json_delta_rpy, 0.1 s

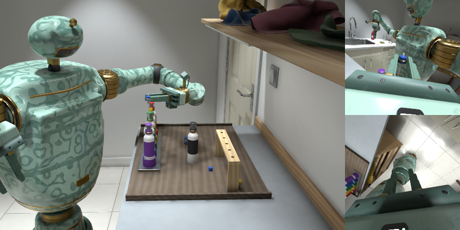R 299 -342 214, 6 26 -96, -20 -94 -26, 32. L 286 242 254, -45 -89 9, -89 45 1, 24. Base. Camera 900 -699 570, -46 83 -32, 87 48 0

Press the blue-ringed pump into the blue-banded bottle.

{"left": {"position": {"x": -1.0, "y": 0.1, "z": -13.9}, "grip": 0.00}}
